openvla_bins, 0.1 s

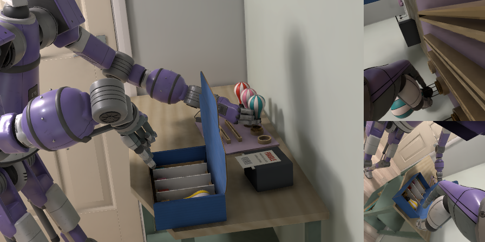R -71 82 1230, 49 78 39, -14 -38 92, 18, tips 15 24 125, 15 70 126, 6 43 74, -10 40 66. L 251 -7 1906, 95 13 29, -22 -36 91, 16, tips 15 -25 124, 15 -68 126, 7 -43 74, -10 -41 66. Base. Camera 815, -9 -92 -39

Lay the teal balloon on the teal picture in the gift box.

128 128 128 128 128 128 46 128 128 128 128 128 128 128 128 128 128 128 128 128 128 128 128 128 128 0 129 124 127 129 132 127 128 128 127 128 128 126 128 128 128
